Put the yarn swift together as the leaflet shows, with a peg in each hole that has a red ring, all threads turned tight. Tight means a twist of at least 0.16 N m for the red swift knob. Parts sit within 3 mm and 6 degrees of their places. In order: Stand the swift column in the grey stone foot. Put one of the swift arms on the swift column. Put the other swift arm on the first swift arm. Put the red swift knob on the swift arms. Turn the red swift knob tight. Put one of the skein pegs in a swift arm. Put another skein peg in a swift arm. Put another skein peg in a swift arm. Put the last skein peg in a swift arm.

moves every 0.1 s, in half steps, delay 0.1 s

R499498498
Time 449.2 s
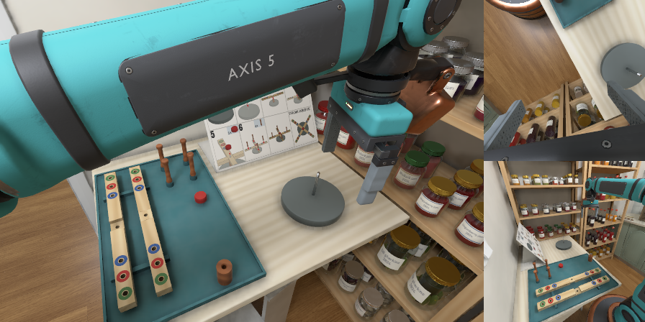C539 R539570331500600500483500598110

R497498500
R497498502 B501498500
R493498507 B501496500
R492498510 B502493500
R489498515 B502491500
R489498520 B503490500
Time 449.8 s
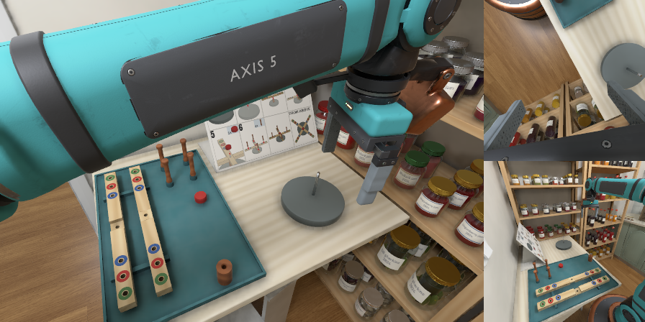C539 R539570330500600500483500598110

R487498524 B503489500
R487498526 B503487500
R484498526 B503485500
R484496529 B504485499
R483496531 B504484499
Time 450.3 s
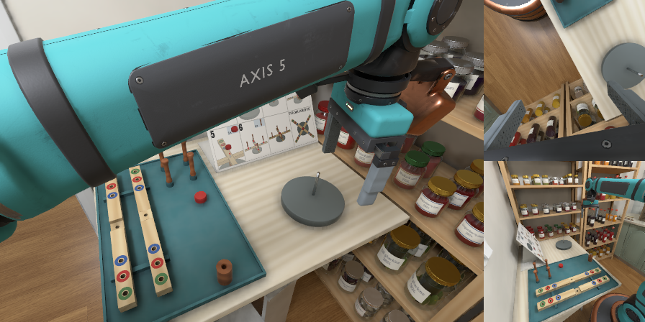C539 R539570330500600500483500598110

R484498533 B504484500
R480498531 B504484500
R482498530 B505484500
R482498530 B504485500
R485498528 B504486500
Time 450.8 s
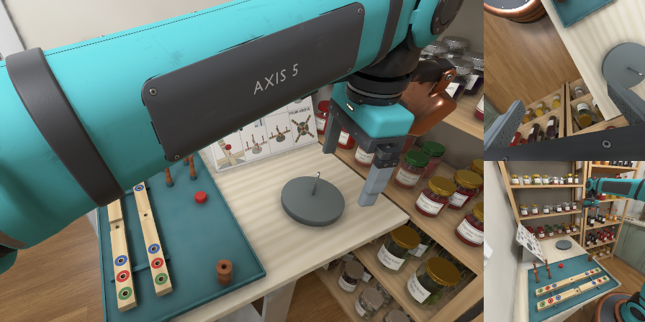C539 R539570330500600500483500599110

R484496526 B503487500
R487496524 B503488500
R488496521 B503490500
R490498517 B502492500
R492498513 B502493500
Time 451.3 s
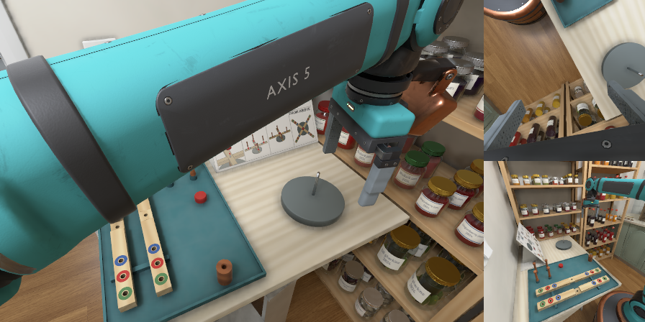C539 R539570330500600500483500599110

R493498507 B501495500
R495498503
hold
hold
hold
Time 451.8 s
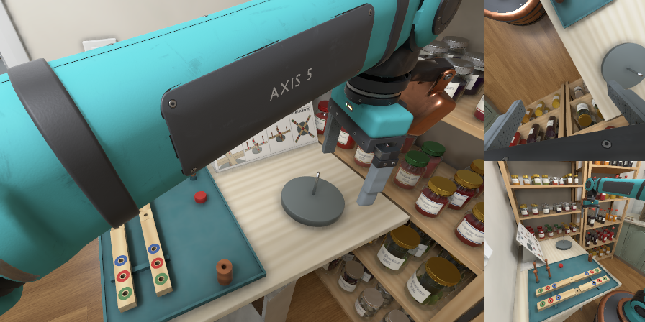C539 R539570330500600500483500599110

R478520496500500500468
R453544496
R427568493
R414580492
R409590493
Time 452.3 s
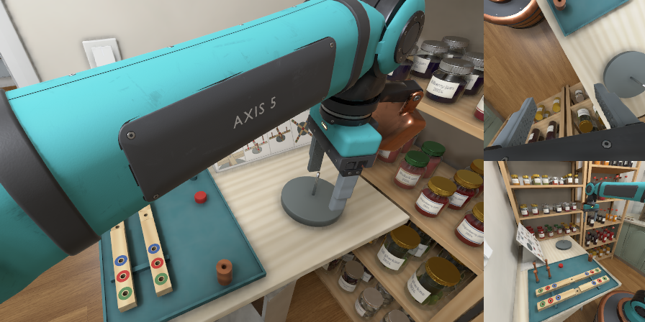C539 R528581329500600500483500598078

R408594494
R409594493
R409594493
R409594493
R409596493
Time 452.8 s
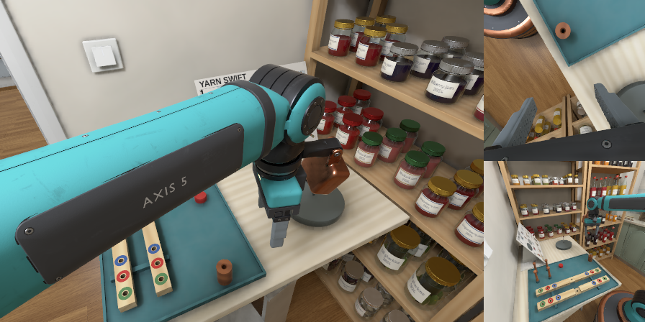C539 R508603328500600500483500599078

R412596493
R415594494
R428588495
R443574496
R469548497
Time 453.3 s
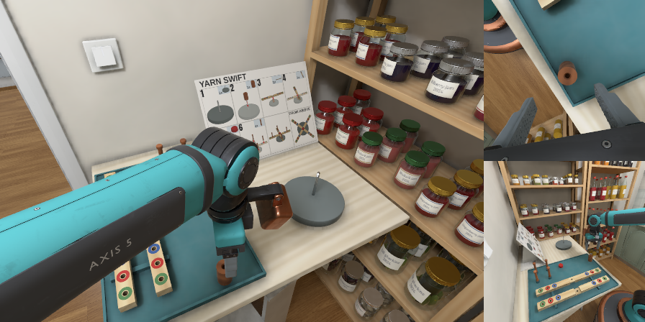C539 R490624327500600500483500599078

R484520499
hold
hold
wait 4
R499496498
hold
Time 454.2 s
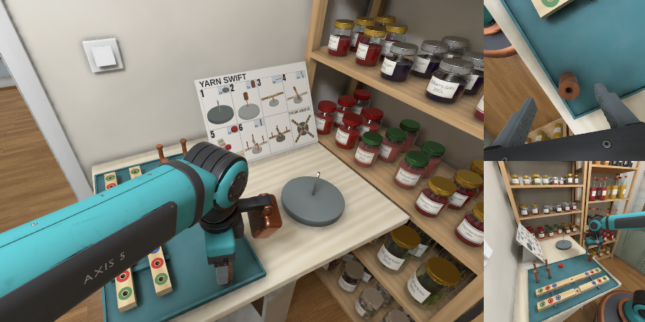C539 R489627327500600500483500599078

hold
hold
R502510503
R505524507
R506542508
R505552507500500500470
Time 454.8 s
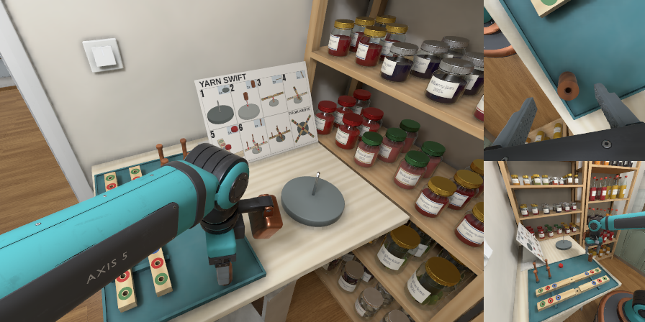C539 R489630328500600500483500599078

R502554503
R501550502
R499540498
R499528498
R499518498
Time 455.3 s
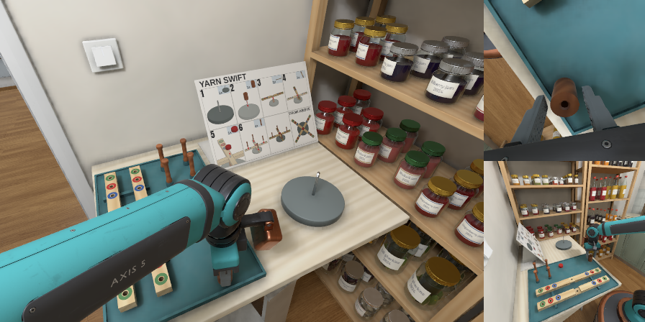C539 R490641329500600500483500599048

R497510500
hold
hold
hold
R500498500500500500460
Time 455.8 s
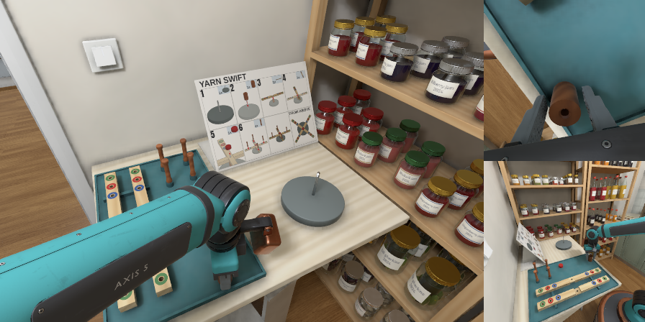C539 R490643329500600500483500599048

R500498500500500500460
R499498498500500500462
hold
hold
hold
R509476509502498499500
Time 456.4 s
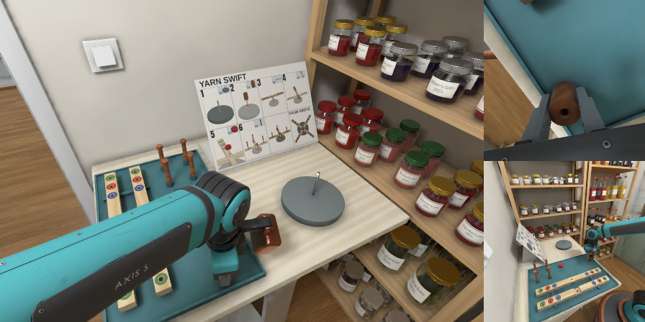C539 R490643329500600500483500599033

R522454521502494499500
R544440542500490500500
R563442561500486500500
R575446575500482500500
R580448578500480500500
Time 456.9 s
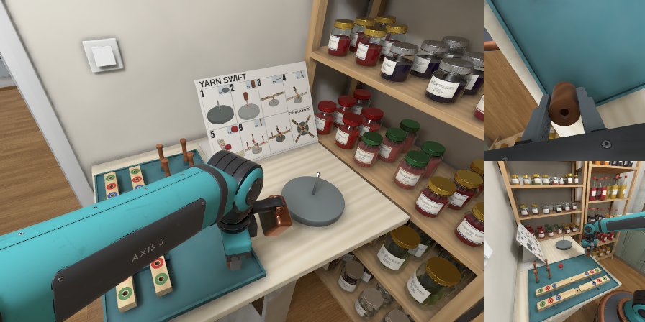C539 R499633337500600500476500597033

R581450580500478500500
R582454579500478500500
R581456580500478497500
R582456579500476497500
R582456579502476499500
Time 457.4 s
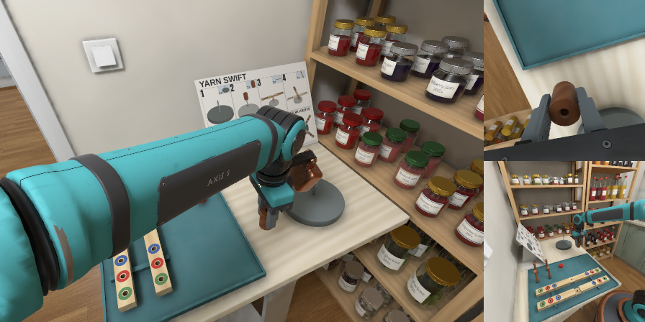C539 R518623356500600500460500592033

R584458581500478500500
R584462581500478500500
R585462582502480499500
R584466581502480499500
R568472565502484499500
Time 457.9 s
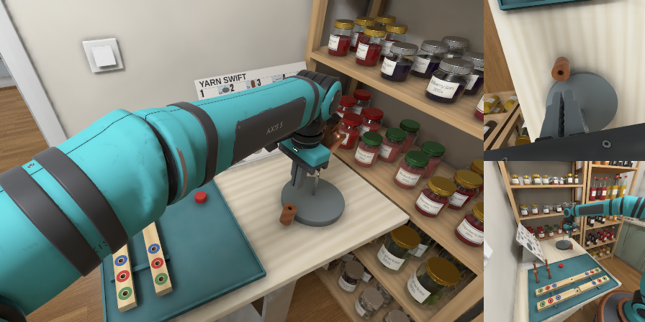C539 R537614374500600500444500583000

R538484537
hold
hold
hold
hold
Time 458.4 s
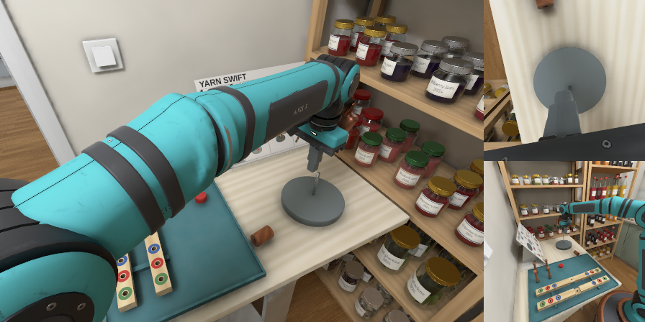C539 R544612381500600500440500580000

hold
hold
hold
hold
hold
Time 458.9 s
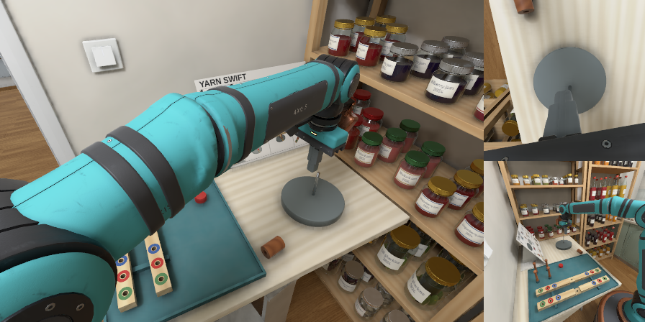C539 R544612381500600500440500580000

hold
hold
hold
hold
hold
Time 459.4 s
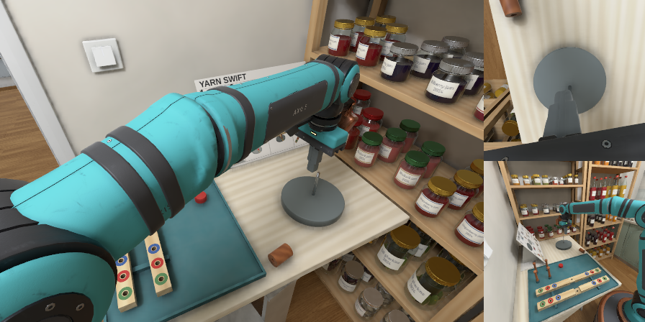C539 R544612381500600500440500580000

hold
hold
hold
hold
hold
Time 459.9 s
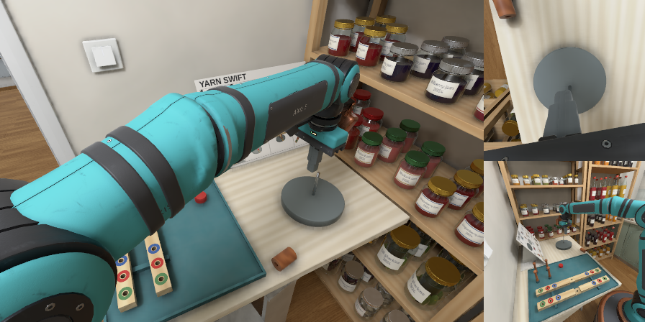C539 R544612381500600500440500580000

hold
R487508475502500496540
R474520450506500491540
R465528429513500484540
R464530425518498477531
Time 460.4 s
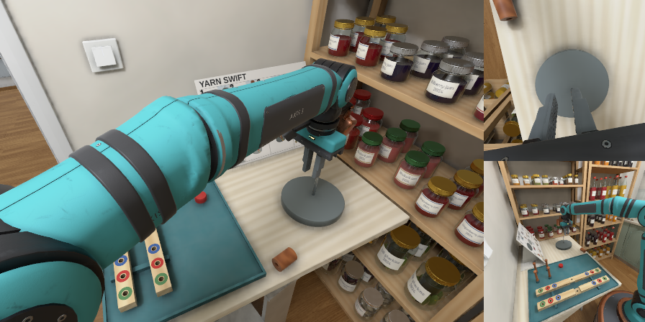C539 R541614376503600502440500580042

R469528431522498472500
R474526438523498469500
R478522447523500469500
R478522452523500469500
R478520452523500469500
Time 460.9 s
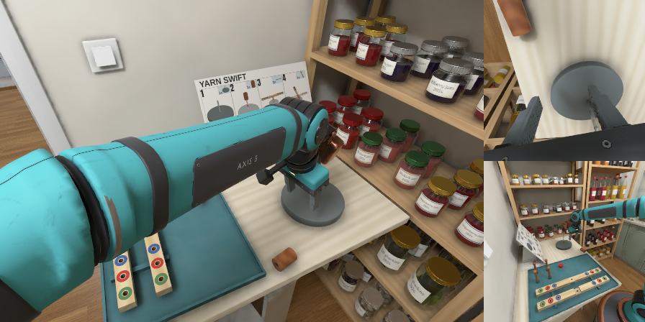C539 R535621362524595519439500579062

R477520450523500469500
R476520448524500471500
R475524447524498471500
R473528441524498471500
R470534436521500471500
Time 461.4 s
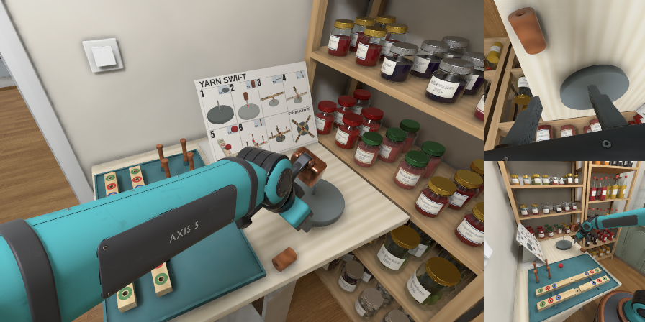C539 R530627351545582535439500579062

R470542436517500476500
R471546445511500485500
R482534464507500493500
hold
hold
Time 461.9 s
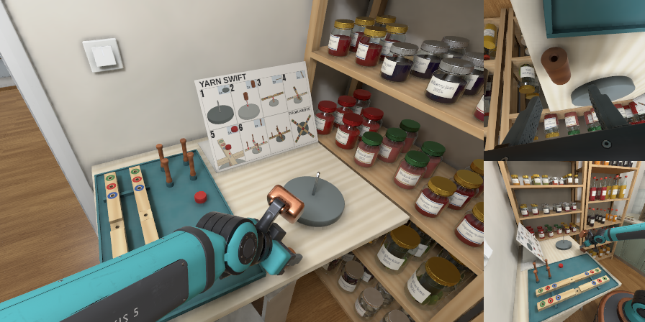C539 R525635339556571544439500579062

R497498500
hold
R497500500
R499514498500502500500
R496528498500504500486
R496542498
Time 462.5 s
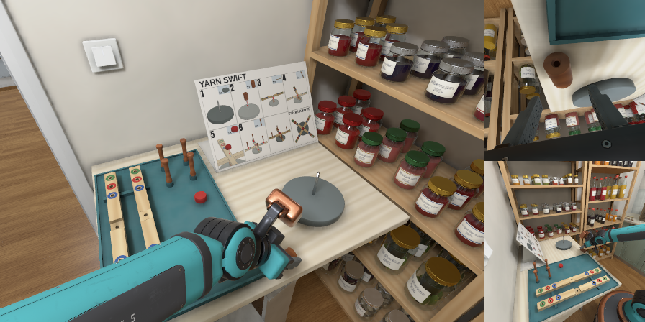C539 R525637339556571543439500579062

R497544500500504500500
R499540498
R499530498
R499518498
R497510500
